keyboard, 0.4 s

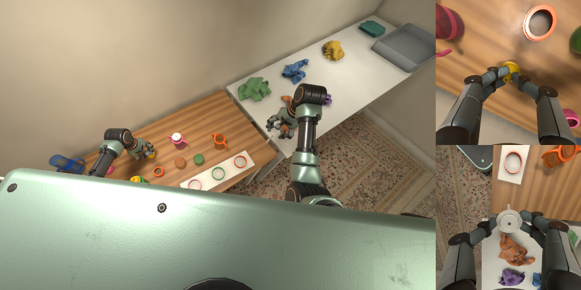R 255 640 360, -12 99 1, -68 -9 73, 36, tips 0 -27 145, 12 27 146, -12 27 146. L -359 800 326, 9 99 12, -54 15 -83, 4, tips 0 13 145, 12 -6 146, -12 -11 147. Base. Camera 874, 0 91 42, 100 0 0

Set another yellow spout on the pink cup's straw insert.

R> x15 L> d58 r72 w32 e6 x4
